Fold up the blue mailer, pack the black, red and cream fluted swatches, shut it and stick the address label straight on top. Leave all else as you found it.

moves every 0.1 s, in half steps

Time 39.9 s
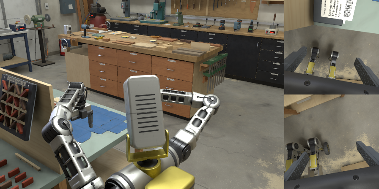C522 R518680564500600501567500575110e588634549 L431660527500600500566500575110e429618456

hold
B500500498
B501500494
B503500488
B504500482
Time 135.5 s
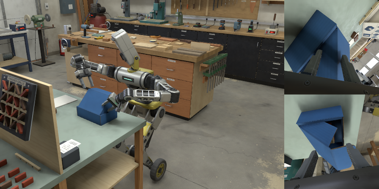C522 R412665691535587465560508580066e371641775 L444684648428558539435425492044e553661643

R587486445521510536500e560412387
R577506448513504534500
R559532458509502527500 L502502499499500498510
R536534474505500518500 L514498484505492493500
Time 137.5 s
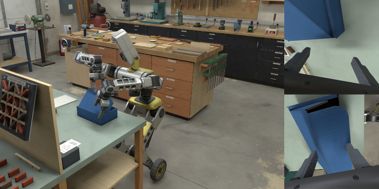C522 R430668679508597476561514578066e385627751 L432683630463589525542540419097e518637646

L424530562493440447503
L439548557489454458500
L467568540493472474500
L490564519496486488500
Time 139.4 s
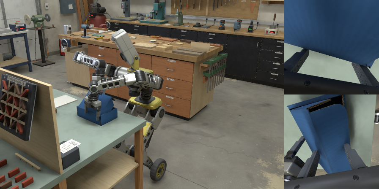C522 R431676679498593463559531574058e384627753 L422698643486599510577517439100e498634654

R490518489478500518500
R490518489478502518500e504490507
R495522496482502516500e505490504 Le497496504
R501528502484500513497e504496500 L500500500502502499500
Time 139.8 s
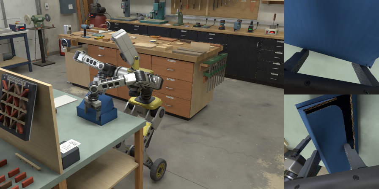C522 R429679677486585450555549568058e384625754 L422698643486599510577517439100e498634654

R504538507484500513500
R506542508489500510497
R509530513508500494500
R514516518526500480510
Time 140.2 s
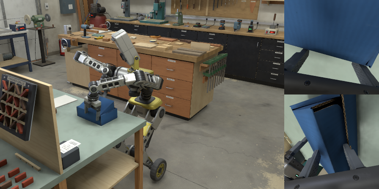C522 R431686679483582445552555565054e384626753 L421698643487599511577517439100e498634655

R515516519530500475500
R516524517527500479504
R513530516524500481500
R511528512522500482500
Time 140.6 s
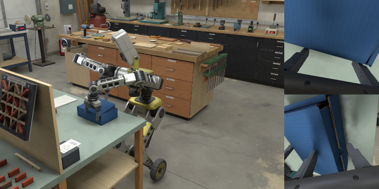C522 R434690683497592462559533574068e382631752 L421698643487599511577517438100e498634655

R506524508520500483500
R505520504518500486500
R501516502e499506494
R500514500505500497500
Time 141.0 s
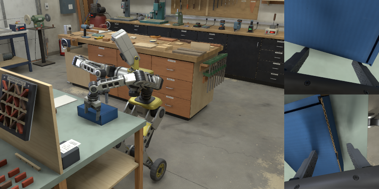C522 R434694684505596472562519577068e381634750 L421698643487599511577517438100e498634655

hold
hold
hold
hold
R495474503502498499500 L498460483500496504500
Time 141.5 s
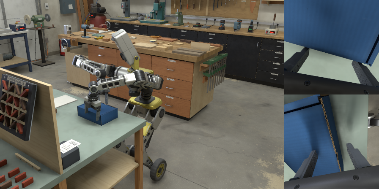C522 R434695684505596473562518577068e381634750 L422698643487599511577517438100e498634655

R483444507503494501496 L500424462498492510491
R457440513501488502500 L523424436499480523500
R433464519504480503493 L549452418500470534484
R421484521506476503500 L564470403499464541500
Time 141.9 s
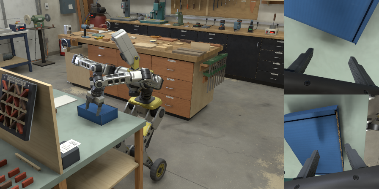C522 R426685686507597475554518582059e378633757 L426685631471595507581529449082e510630651

R419490522505476506496 L569474403498464544492e631502474
R416492526505476506500 L570474402498462544500
R415492524505476504496e483516545 L570472402498462544492
R415492524505476504500e487512541 L570474402498464544500
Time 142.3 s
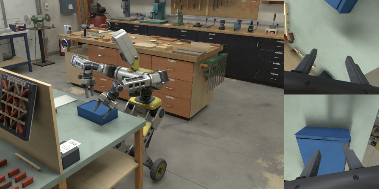C522 R408683691507598480538516591051e374638767 L441679610441581494578555471066e537632647

R415492524505476506496e489512535 L572476401498464544492
R418492525505476506500e491514530 L572478401500462543500
R417492523505476506496e493512526 L573482403499464541493
R415492524505476506500e495510521 L574486405499464541500
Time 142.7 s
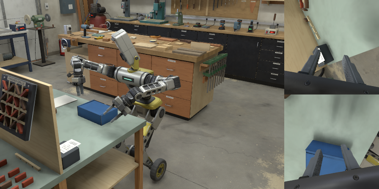C522 R391681697507599485521513597043e372641774 L456674589423559475562577490051e555642648

R415492524505476506496e496508518 L574490405497464542492
R416492526505476504500e497506515 L572492406497464542500
R415492524505476504496 L575494406499466541492
R415492524505476506500 L577494405499466541500
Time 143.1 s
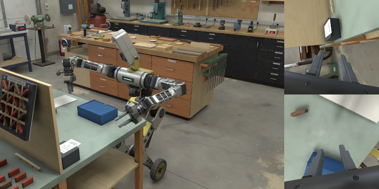C522 R373679702506599490504510599035e371642778 L472672569418534454537593502035e565652649

R415492524505476506496 L577496405498464539495
R415492524505476506500 L560500408498468535500
R415492524505476506496 L539504416500474530500
R415492524505476506500 L518508448500484518500
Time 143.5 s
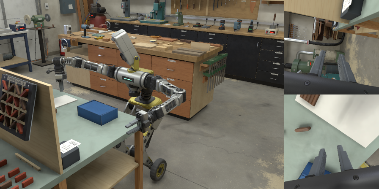C522 R355678707503600494486506599027e371643777 L485672550425513435511599507030e563663647

R415492524505476506496 L506504481
R415492524505474506500
R421492521505476504500
R451494514504486503500
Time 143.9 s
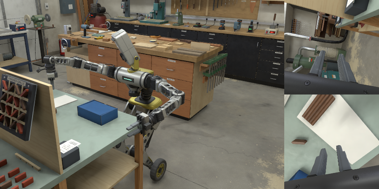C522 R337676712501600499469502595023e371643773 L486673547426511433508599507030e562665647

hold
hold
hold
hold
R500500500
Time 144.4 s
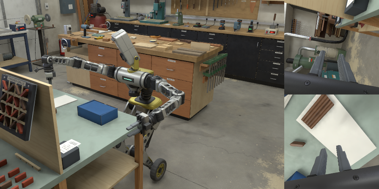C522 R335676713500600500467501594023e371642772 L486673547426511433508599507030e562665647

B500500495
B500500482
L498500501 B500500465
R499502503 L494500501 B500500449
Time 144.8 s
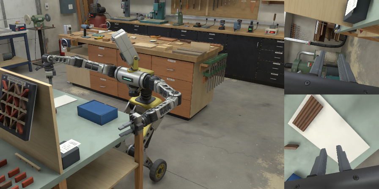C522 R332676724500600500473500596023e372642778 L471673549422511439508599507030e557665643

B500500439
R499500503 B500500437
L500500500 B500500442
B500500454
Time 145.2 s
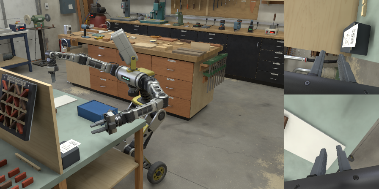C522 R329676754500600499491501600023e378643800 L434673556412511453509599505030e535665634

B500500471
R501500497 L504500498
R500500496 L506500499
R500500496
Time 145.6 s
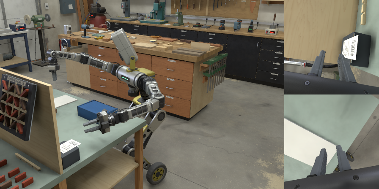C522 R329676759500600499494501600023e380643805 L428673558411511456510599505030e529665632

hold
hold
hold
L500532500
L497564499500502500496
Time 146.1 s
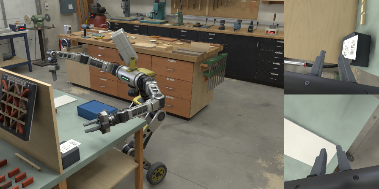C522 R329676759500600499494501600023e380642805 L428675558411511456510599505030e529666632

L494582497
L486574496
L471554488
L456534480
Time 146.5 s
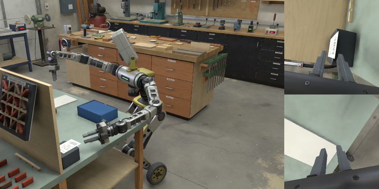C522 R329676759500600499494501600023e380642805 L425690557410511457510599505026e523677633

L456518480
L468508485500500500494
L485500492
L494498497500500500476
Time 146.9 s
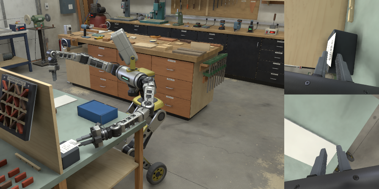C522 R329676759500600499494501600023e380642805 L418692554410510457509599505020e512678633

L497500499
L499498498
L496474497
L490446503
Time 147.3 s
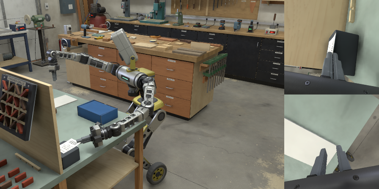C522 R329676759500600499494501600023e380643805 L418690553410510457509599505000e512677633

L477434537499506498500
L467446574499510498500
L461460602500514500500
L458468614500516500500
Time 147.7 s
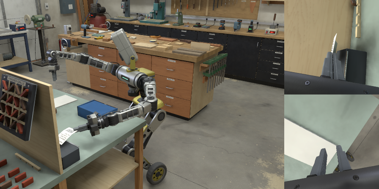C522 R329676759500600499494501600023e380642805 L411678567408511463510599504000e519669631

L458472617500516500500
L456472618500516500500
L455474621500516500500
L456478623500518500500
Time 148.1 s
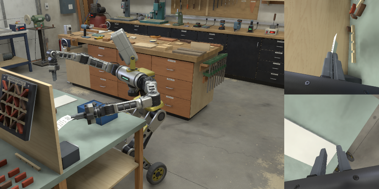C522 R329676759500600499494501600023e380642805 L402673592404511473510599503000e522660632

L457484624500518500500
L455490625500518500500
L455494625500518500500
L456498627500520500500
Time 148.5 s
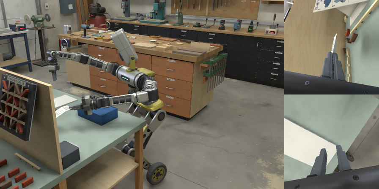C522 R329676759500600499494501600023e380642805 L393670618402511486511599501000e518653632

L458498626500520500500
L458498626500518500500
L456496627500518500500
L457498629500518500500
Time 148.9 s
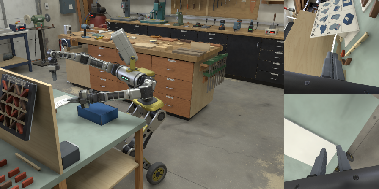C522 R329676759500600499494501600023e380642805 L384670645401511499511599500000e508650633

L459498628500518500500
L459498628500520500500
L458496626500520500500
L460498625500518500500
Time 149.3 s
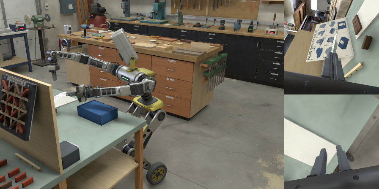C522 R329676759500600499494501600023e380642805 L375669672401511513511599498000e493647637

L460498625500518500500e424490536
L458496626500518500500e421488544
L458496626501518502500e422490550
L460498627500518500500e423492556
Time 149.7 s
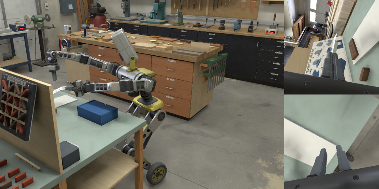C522 R329676759500600499494501600023e380643805 L366669699404510526510599497000e477645646

L460498627500518500500e427500559
L460498625500518500500e430504564
L456506614500516500500e433510569
L449512601500512500500
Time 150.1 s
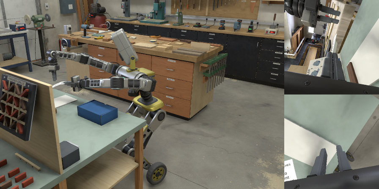C522 R329676759500600499494501600023e380643805 L357669725408511538510599496000e462645660

L442522583
L442528562500502500500
L462522531
hold
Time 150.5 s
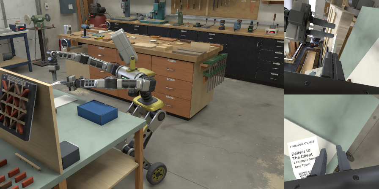C522 R329676759500600499494501600023e380643805 L346674739409511541510599495000e451652674

hold
L501500497
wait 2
L499500498
hold
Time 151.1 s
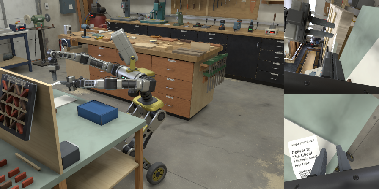C522 R329676759500600499494501600023e380643805 L346674739409511541510599495000e451652673

hold
hold
B499500503
B496500510
B491500521
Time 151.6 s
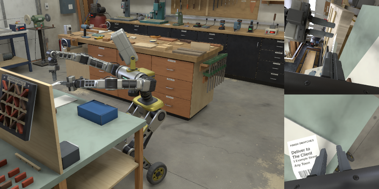C522 R329676757500600499493501600023e380643804 L346674737409511539510599496000e453652673

L501500497 B486500532
R501498497 B481499543
B478499553
R501500497 L502500499 B474498561
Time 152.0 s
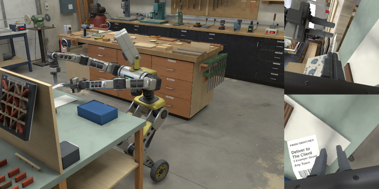C522 R336676742500600499481501598023e381642794 L356674724405511528510599497000e469652674

B471498568
B469498573
L500498500 B468498577
B467498580
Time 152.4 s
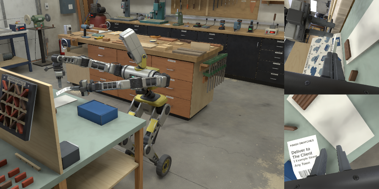C522 R353676717500600500461501592023e385642778 L375674704401511508511599499000e497652679

R500500500 B466497581
B466497580
R500500500 B467498577
B469498573
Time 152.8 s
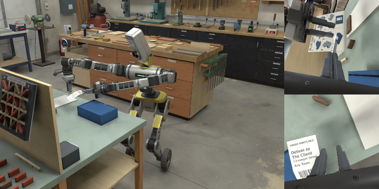C522 R376676695500600500440500580023e394642762 L402674688402511484511599501000e526652692

B472498567
R498500501 B475498560
B478499552
R498500501 B482499543
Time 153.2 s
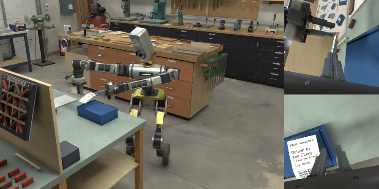C522 R398676683500600500427500568023e403642751 L424674680406511467510599503000e545652706

L498500501 B487500532
B492500521
R498500501 L498502501 B496500510
R496500502 L496502502
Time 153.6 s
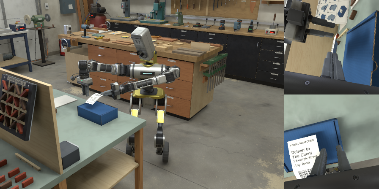C522 R407676679500600500422500563023e406642748 L433674678409511460510599504000e552652712

L496502502
hold
hold
hold
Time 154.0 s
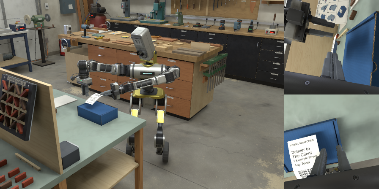C522 R406676679501600500422501563023e406643748 L432674678409511460510599504000e552652712

R521520471 L503526501503500496500
R543540444 L505552504504500491500
R553552429501498502500 L506564503505500488500
R548546436 L505558504503500489500
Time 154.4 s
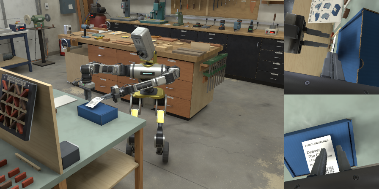C522 R413682669500600500422500562023e413645740 L433682679410516460515599507000e551654712

R530530459 L504546503503500492500
R510514485 L503530501502500495500
R499522498 L500512500
R500542500 L500504500502500499500
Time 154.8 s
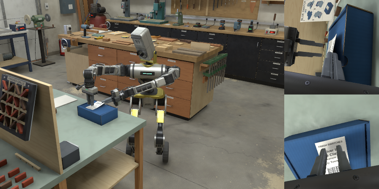C522 R417688664500600500422500562023e418647735 L434689679410521461519598508000e550656712

R500548500
R498536501 L500498500500500500513
R498524501
hold
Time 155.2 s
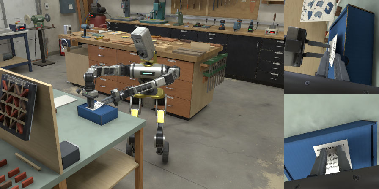C522 R417693664500600498422501562023e416649736 L433689679410521461519598508013e550656712

hold
L504500503
L527494513
R498518501 L553484520500500500511
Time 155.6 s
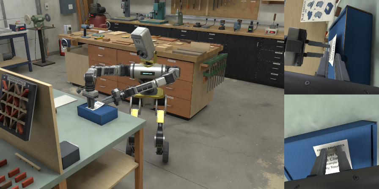C522 R417693664499600499422500562023e416649736 L436689680410521461519598508013e553655712

R498502501 L566468526
R501488506 L568458530502500499518e566442501
R519482528 L569446532e566432510
R537486548 L569436532500500500518e567430517
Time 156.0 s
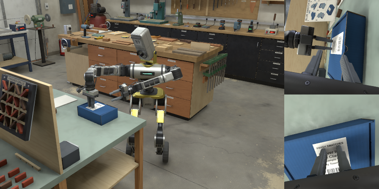C522 R419691667500600500422500562023e414648738 L450680686411521460519598509042e567644712

R529514539 L568434530e568434523
R513536516 L561440527e563440526
R502534504 L540464515e540462520
R500520500 L514486506
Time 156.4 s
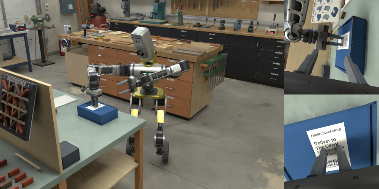C522 R422693671499600498422501562023e409649742 L463668692411521460519598508060e579632716

R500504500
R503488505
R521482527
R539486548
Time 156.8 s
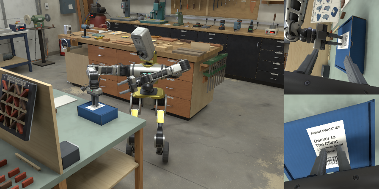C522 R424691674500600500422500562023e408649743 L463668692411521461519598509060e579632716

R529514539
R512536514
R501532502
hold
